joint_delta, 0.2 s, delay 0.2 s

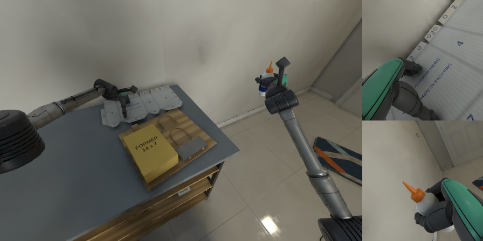R joints 33 28 -10 102 164 54 -64, 694 -334 219, 91 24 -33, 30 -95 12, 3, tips 15 33 123, 21 53 124, 4 49 122, -12 54 120, -28 88 110. L joints 86 28 -89 40 66 -42 31, 750 296 14, 2 1 -100, -99 -14 -2, 96, tips 15 12 123, 21 -106 124, 4 -106 126, -13 -107 122, -28 -105 102. Torso joints 195. Base. Head 0 34. Camera 168 -1 494, 71 0 -70, 0 -100 0

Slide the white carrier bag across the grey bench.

R501500500500501501499497t502512497i499491497m500500501r500498499l500502499 L483614516604504501482500t500500500i500501500m500498500l500500500 B500500500
